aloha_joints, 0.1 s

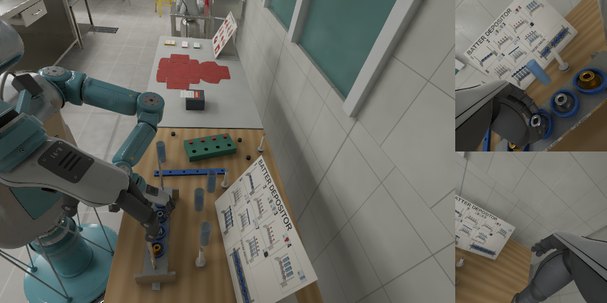R joints 121 31 -50 73 66 -114 32, 553 -249 542, 0 0 -100, 100 0 0, 96, tips 15 -12 123, 21 106 124, 4 106 125. L joints 88 15 -99 108 40 -96 111, 483 28 94, 2 0 -100, -96 -27 -2, 24, tips 15 -28 124, 24 -67 125, 6 -67 125. Torso joints 261. Base. Camera 707 -406 856, -4 73 -69, 98 16 11
[1.533, 0.258, -1.732, 1.882, 0.698, -1.675, 1.944, 0.25, 0.015, -0.028, 0.124, 0.024, -0.067, 0.125, 0.006, -0.067, 0.125, 2.105, 0.543, -0.875, 1.268, 1.148, -1.996, 0.550, 1.00, 0.015, -0.012, 0.123, 0.021, 0.106, 0.124, 0.004, 0.106, 0.125, 0.261, 0.000, 0.000, 0.000]

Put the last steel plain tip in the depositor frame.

[1.531, 0.257, -1.733, 1.883, 0.698, -1.675, 1.945, 0.33, 0.016, -0.020, 0.125, 0.024, -0.067, 0.126, 0.007, -0.067, 0.125, 2.105, 0.543, -0.875, 1.268, 1.148, -1.996, 0.550, 1.00, 0.015, -0.012, 0.123, 0.021, 0.106, 0.124, 0.004, 0.106, 0.125, 0.261, 0.000, 0.000, 0.000]
